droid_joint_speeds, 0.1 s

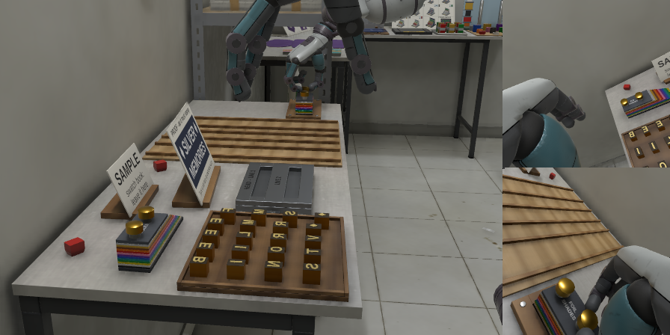R joints 99 87 -88 101 103 -40 -28, 639 -529 66, 1 0 -100, 84 55 1, 12, tips 24 32 133, 26 75 136, 9 54 93. L joints 61 95 -24 127 72 -70 50, 581 468 291, 0 0 -100, -98 -20 0, 119, tips 22 14 152, 30 -130 154, 6 -130 154. Torso joints 442. Base. Camera 544 1115 415, 14 -93 -34, -99 -15 0

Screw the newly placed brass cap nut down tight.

[-0.06, 0.09, 0.01, 0.29, -1.18, 0.17, 1.85, 0.92, 0.000, 0.024, -0.004, 0.001, 0.010, -0.007, 0.000, 0.000, 0.000, 0.00, -0.03, 0.01, 0.00, -0.01, -0.03, 0.00, 0.00, 0.000, 0.000, 0.000, 0.000, 0.000, 0.000, 0.000, 0.000, 0.000, 0.000, 0.000, 0.000, 0.00]
